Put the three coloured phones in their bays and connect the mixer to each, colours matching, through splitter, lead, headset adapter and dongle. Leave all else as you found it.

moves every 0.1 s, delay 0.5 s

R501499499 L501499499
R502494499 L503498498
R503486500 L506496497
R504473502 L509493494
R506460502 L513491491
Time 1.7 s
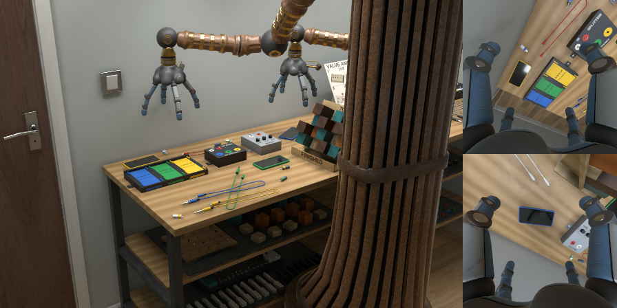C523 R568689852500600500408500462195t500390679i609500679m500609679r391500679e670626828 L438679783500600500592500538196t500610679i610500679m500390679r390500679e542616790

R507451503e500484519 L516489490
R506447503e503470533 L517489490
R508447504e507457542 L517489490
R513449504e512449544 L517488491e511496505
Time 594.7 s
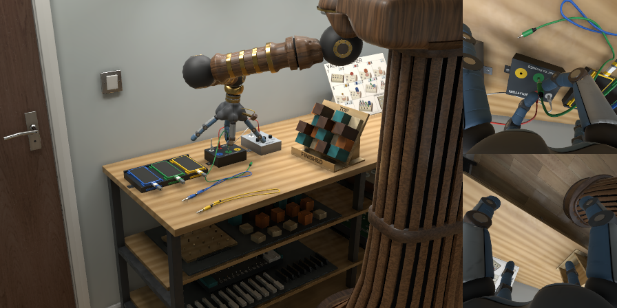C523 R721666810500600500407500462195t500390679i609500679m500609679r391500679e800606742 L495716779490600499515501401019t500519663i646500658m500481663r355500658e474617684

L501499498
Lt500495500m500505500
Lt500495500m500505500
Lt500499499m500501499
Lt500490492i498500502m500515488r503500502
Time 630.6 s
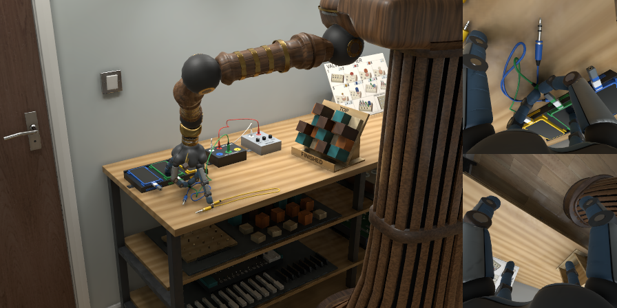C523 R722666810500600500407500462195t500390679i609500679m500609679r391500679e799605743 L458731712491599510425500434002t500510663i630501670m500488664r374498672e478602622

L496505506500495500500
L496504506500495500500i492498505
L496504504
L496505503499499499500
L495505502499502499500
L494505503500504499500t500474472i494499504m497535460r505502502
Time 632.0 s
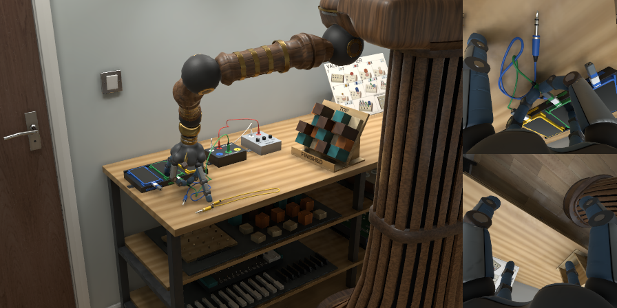C523 R722666810500600500407500462195t500390679i609500679m500609679r391500679e800605743 L457731714490599511426500433002t500511664i629498671m503490663r379500674e478602622

hold
L497503502t500479480i497500502m497529471r503502502
L500500499t500492494i499500501m499511492r501501501
Lt500501500i500500501m500499500r500499500
L500501500t500502500r500499500
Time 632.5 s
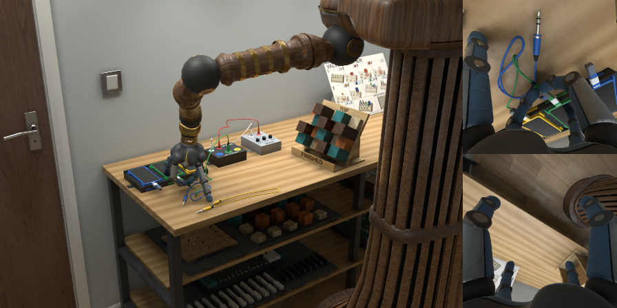C523 R722666810500600500407500462195t500390679i609500679m500609679r391500679e800605743 L457731715490599511428500431002t500511664i630501670m504489663r380498675e478603622

L500501500t500502500i502500499m500498500
Lt500503500i501500499m500497500
L501500499t500506500i506500496m499494500r495501498
L501499499t500511499i508500494m498490500r485502492
L501496498i510499492m497491500r478503486
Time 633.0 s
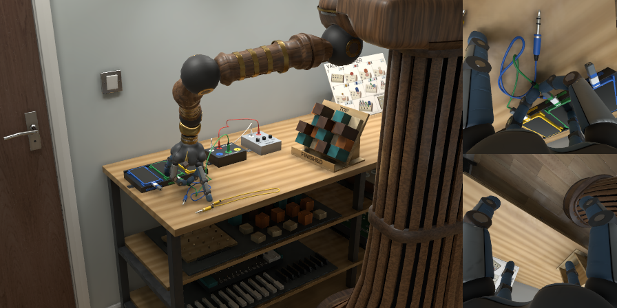C523 R721666810500600500407500463195t500390679i609500679m500609679r391500679e800605743 L457730715490599510428500431002t500511664i630501670m504489663r380498675e478602622

L501493498t500504499i509499493
L501489497500500500500i508500493r488501491
L503487497m499499500r494500495
L504484495500501500500t500499500i503500497e500485498
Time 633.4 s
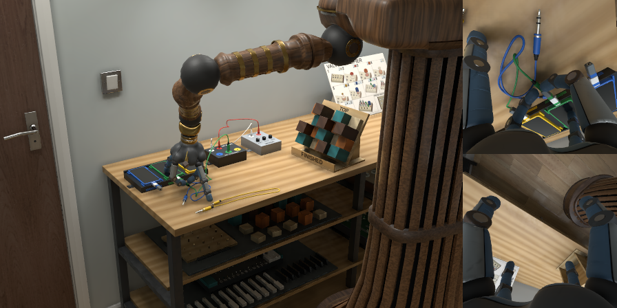C523 R721666810500600500407500462195t500390679i609500679m500609679r391500679e800605743 L457730715490599510428500431009t500515664i631501669m504486663r379497674e478602622

L506483493499503499500i502500498e501483495
L511484491499507499500r499500499e502483494
L515485488498510498500e503483492
L517487486497512498500e503482493
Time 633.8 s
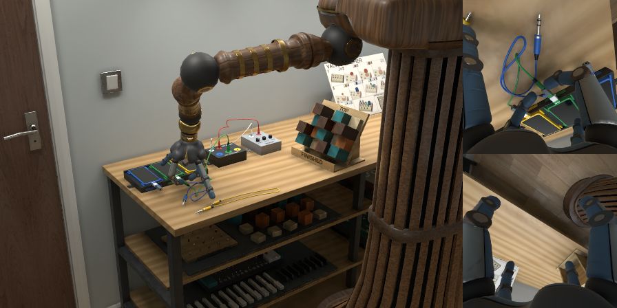C523 R721666810500600500407500462195t500390679i609500679m500609679r391500679e800605743 L457728714490599510428500431026t500523663i642500661m501478663r358500661e478600621

L518489486498513498500e503483495
L515493489498510498500
L509495492498506499500
L505498496499503499500
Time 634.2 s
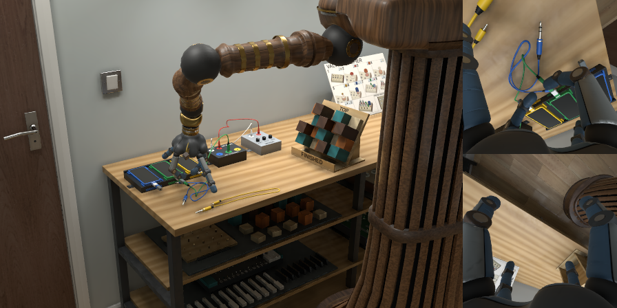C523 R721666810500600500407500462195t500390679i609500679m500609679r391500679e800606743 L460721711491599510424500435025t500522663i645500658m500478663r355500658e479593619

L501499498
hold
hold
hold
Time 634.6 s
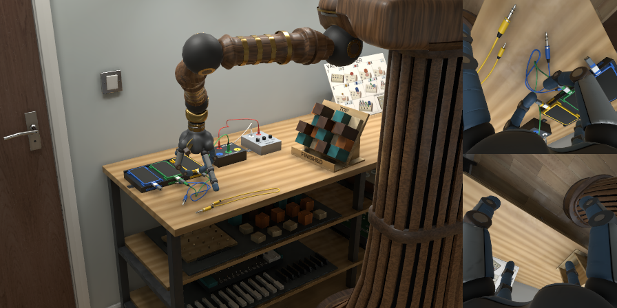C523 R721666810500600500407500462195t500390679i609500679m500609679r391500679e800606743 L467716705495600507414499449025t500522663i646500658m500478663r354500658e481586616

L500500498500505500500t500498499m500502499
L499501497499511501500t500495496i496500504m500508495r504500503
L498502495498518503500t500498498i500500501m500503498r501500500
L497503493498524503500t500495497i495500505m500508495r505500504
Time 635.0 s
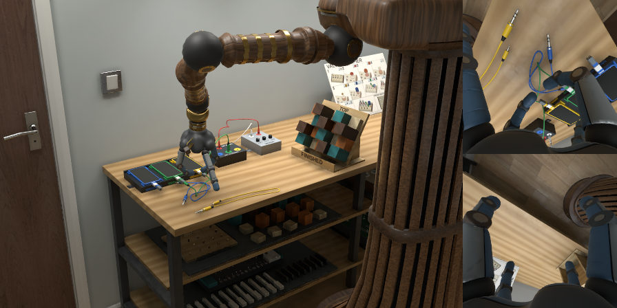C523 R721666810500600500407500462195t500390679i609500679m500609679r391500679e800606743 L468715704496600506413500451025t500522663i646500658m500478663r354500658e481585615

L496504491498528503500t500502503i501500498m500497503r497500498e498489506
L496504491497530504500i502500498r497500498
L496504491497530504500
L497505491497528504500
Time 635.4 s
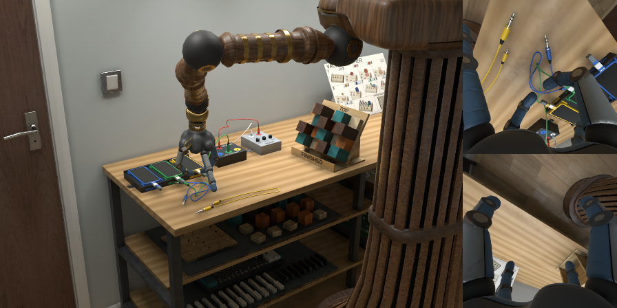C523 R721666810500600500407500462195t500390679i609500679m500609679r391500679e800606743 L468716704496600506409499459021t500520662i645500658m500480661r355500659e481584616

L497506493498521503500
L498507495499514502500
L499507497499508501500
L501505498
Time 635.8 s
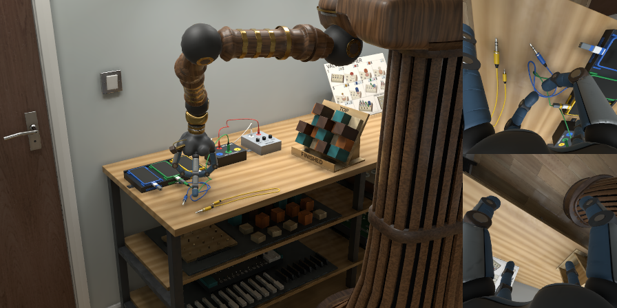C523 R721666810500600500407500462195t500390679i609500679m500609679r391500679e800606743 L465718701493600505400493500018t500520662i644500659m500482661r355500658e480580618

L501502499
hold
hold
hold
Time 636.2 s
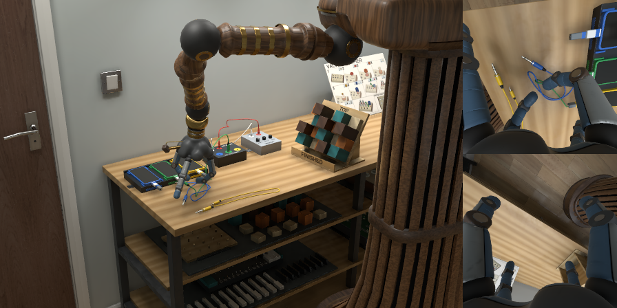C523 R721666810500600500407500462195t500390679i609500679m500609679r391500679e800606743 L464721698490599504406489533021t500521663i646500657m500480663r355500659e479578620

hold
L500504498500502500500t500499499m500501499
L499509495500504500500t500497498i495500504m500504498r501500501
L498512493500505500500t500499500i499500500m500501500r499500499
L497513492501505500500t500498499i497500503m500503499r501500500
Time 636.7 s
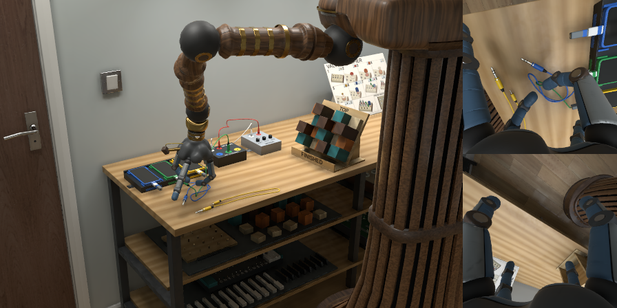C523 R721666810500600500407500462195t500390679i609500679m500609679r391500679e800606743 L464722698490599504407489536021t500521663i646500657m500480663r355500659e479579621

L498513495501503500500t500498499i494500505m500502499r504500503
L500512497500502500500t500500501i502500499m500500501r498500498
L500511499t500499499i499500501m500502499r497500497
L501510499t500501501i505500496m500499501r492500493
L501506499t500500501m500499501
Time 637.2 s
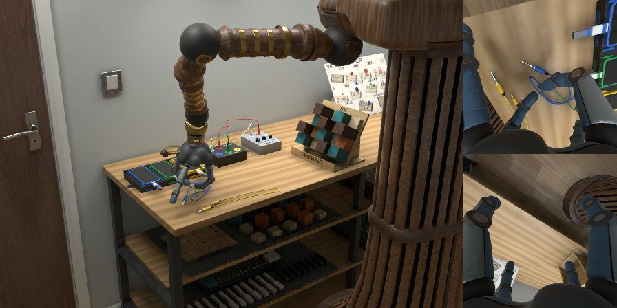C523 R721666810500600500407500462195t500390679i609500679m500609679r391500679e800606743 L463726696490599504409490540017t500519662i643500660m500482661r356500659e479581621

L500503499
hold
Lr496500496
Lt500497500m500502501r497500497
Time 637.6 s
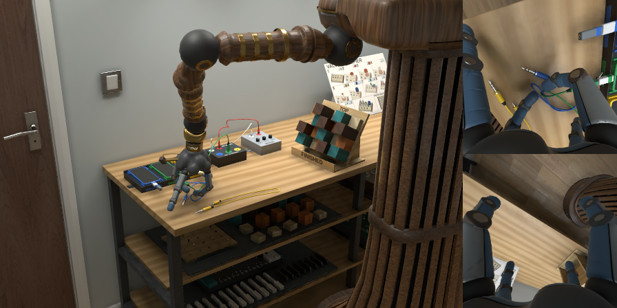C523 R721666810500600500407500462195t500390679i609500679m500609679r391500679e800606743 L462731695491599505411490544016t500518662i644500660m500483662r361500663e478585621

Lt500495500m500504501
Lt500495500m500505500
Lt500495500m500506500
Lt500495500m500506500
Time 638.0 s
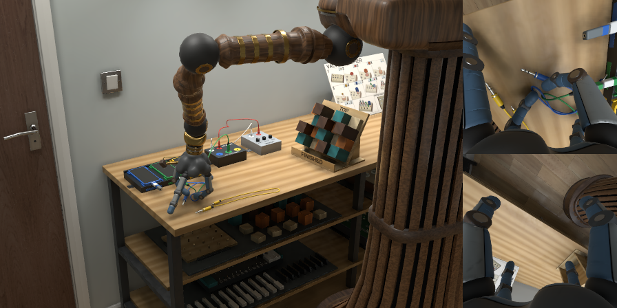C523 R721666810500600500407500462195t500390679i609500679m500609679r391500679e800606743 L463734695491599505411490544016t500518663i644500659m500482662r357500660e478587621

Lt500495500m500506500
Lt500495500m500506500
Lt500494499m500508500
Lt500498498m500504497
Lt500494495i499500500m500508494r498500498
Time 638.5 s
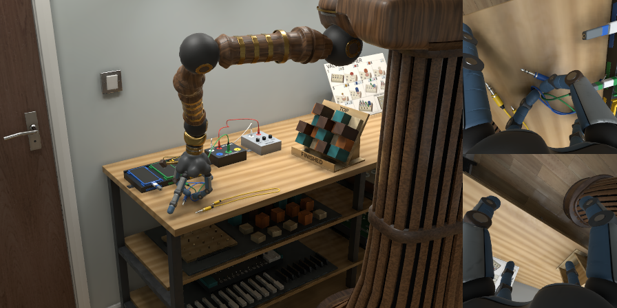C523 R721666810500600500407500462195t500390679i609500679m500609679r391500679e800606743 L463734695491599505411490544006t500512663i644500659m500487663r358500661e478587621

Lt500493494i496500503m500509493r502500501
Li494500505r504500503
Li497500503r503500503
Li499500501r501500500
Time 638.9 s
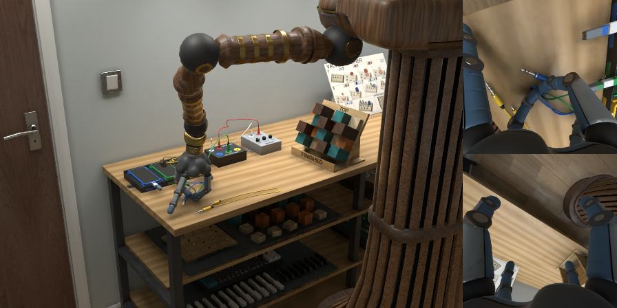C523 R721666810500600500407500462195t500390679i609500679m500609679r391500679e800606743 L463734695491599505411490544000t500510666i644500659m500490666r358500661e478587621

Lr499500499
L503498498i499500501r501500501
L505496496r506500504
L505494495r504500503
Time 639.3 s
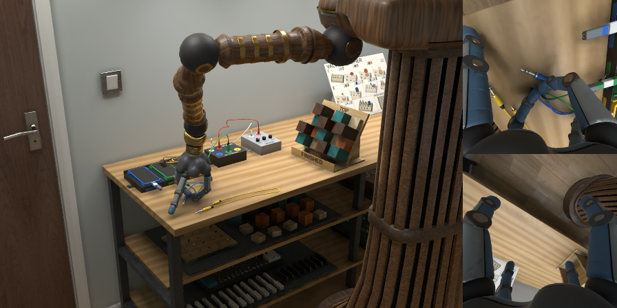C523 R721666810500600500407500462195t500390679i609500679m500609679r391500679e800606743 L463734695491599505411490544000t500509665i637500665m500491665r363500665e478587621

L506494495r501500501
L506495495r501500500
L505496496r500500499
Lr499500499
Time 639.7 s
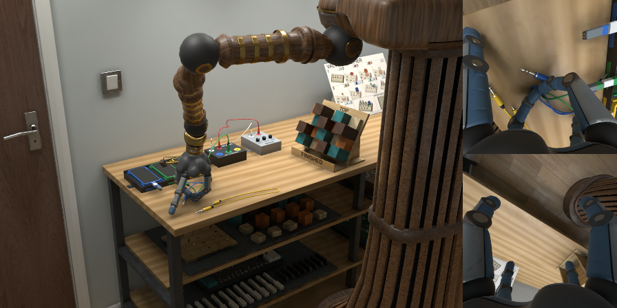C523 R721666810500600500407500462195t500390679i609500679m500609679r391500679e800606743 L463733694491599505411490544000t500509665i636500666m500491665r364500666e478587620

L502499499r503500502
Lr505500503
Lr504500503
L500499499r503500501
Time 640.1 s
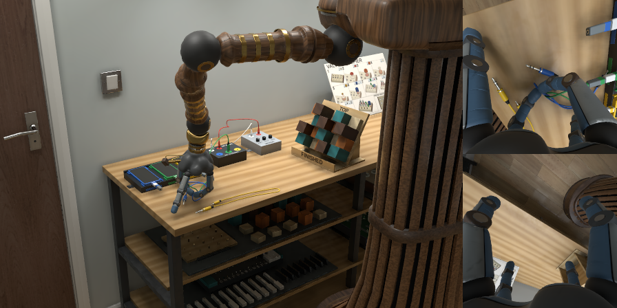C523 R721666810500600500407500462195t500390679i609500679m500609679r391500679e800606743 L465731693491599505411489544000t500509665i635500667m500491665r368500669e479585618

hold
Lr501500500
hold
hold
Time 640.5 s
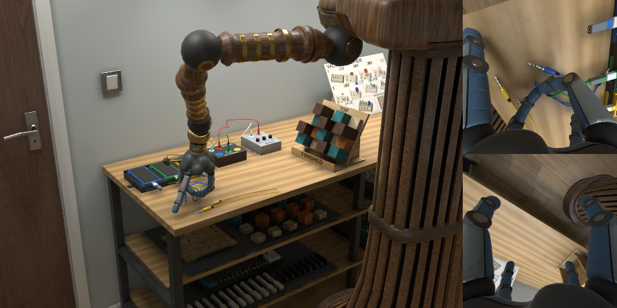C523 R721666810500600500407500462195t500390679i609500679m500609679r391500679e800606743 L466731692491599505411489544000t500509665i635500667m500491665r371500670e480585618

hold
L505498498499500499500
L509497497499501497500
L514496497498502496500
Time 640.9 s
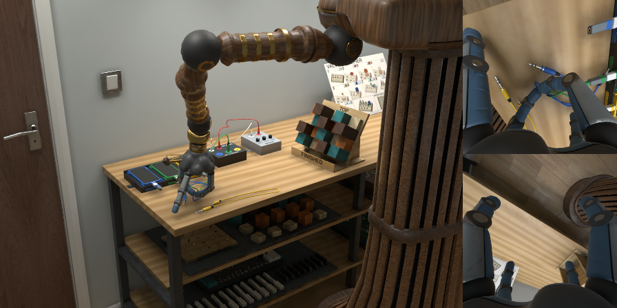C523 R721666810500600500407500462195t500390679i609500679m500609679r391500679e800606743 L466731692491599505411490544000t500509665i635500667m500491665r374500671e480584618

L518495497497502495500
L521495500497502495500e496491510
L523496505498501496500e496496509
L524497509e497502506
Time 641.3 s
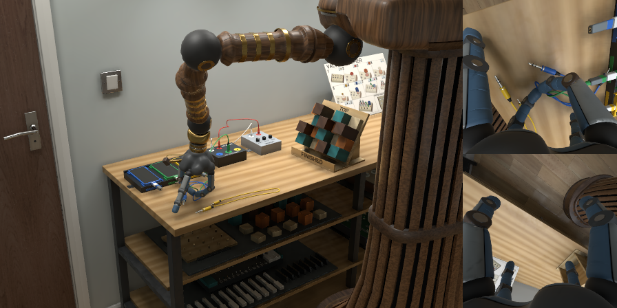C523 R721666810500600500407500462195t500390679i609500679m500609679r391500679e800606743 L467731692491600504411490544000t500509665i635500667m500491665r373500671e480584618

L524497511e497505506
L523497512e496505509
L523498513
L523499514
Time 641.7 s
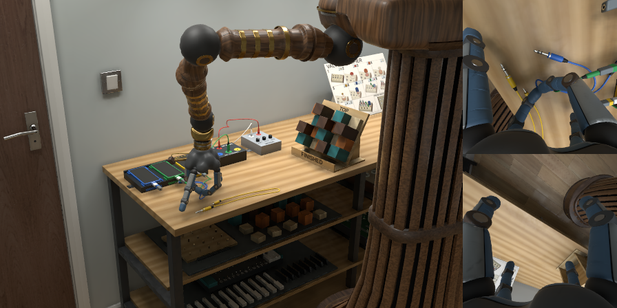C523 R721666810500600500407500462195t500390679i609500679m500609679r391500679e800606743 L474729691498600501412498547000t500509665i635500667m500491665r373500671e479581621

L522499515
L523500514
L522500514
L522499514
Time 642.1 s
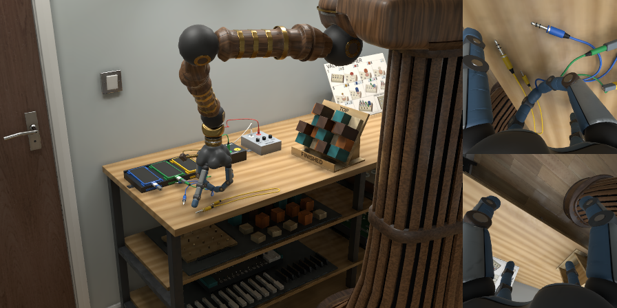C523 R721666810500600500407500462195t500390679i609500679m500609679r391500679e800605743 L484728696500600500412500547000t500509665i635500667m500491665r373500671e477582623

L521499514
L518500511
L512500508
L506500503
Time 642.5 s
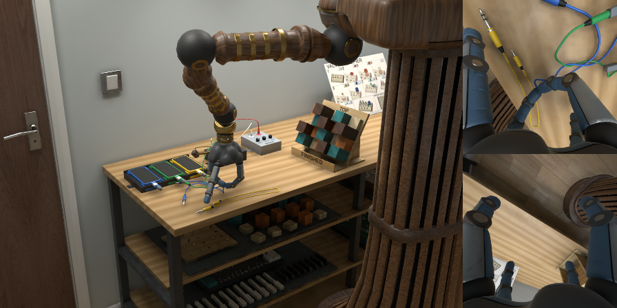C523 R721666810500600500407500462195t500390679i609500679m500609679r391500679e800605743 L494728702500600500411500547000t500509665i635500667m500491665r373500671e476587628

L502499500
L501499499
hold
hold
